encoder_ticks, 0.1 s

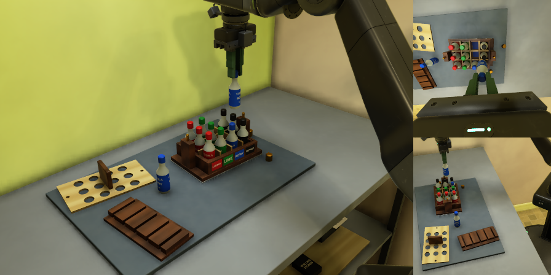R joints 53 53 36 0 91 -11, 411 -580 266, -1 0 -100, -67 -75 0, 16. Torso joints 507. Base. Camera 396 431 621, 8 -87 -48, -100 -8 -2
2653,2650,2463,2046,3082,1918,16,507,0,0,2048

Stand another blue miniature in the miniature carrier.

2629,2718,2374,2047,3101,1943,9,507,0,0,2048
